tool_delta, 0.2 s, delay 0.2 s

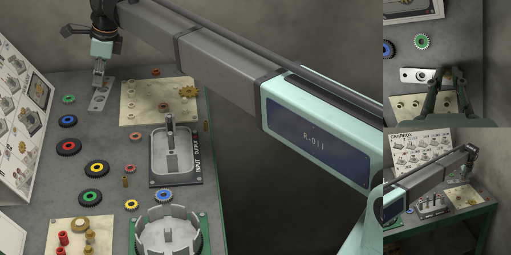R -288 901 1346, -25 97 1, 3 0 100, 21. Base. Camera 934, -3 62 78, 100 5 0

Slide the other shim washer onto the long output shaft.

R501500498500500500510 B500500500
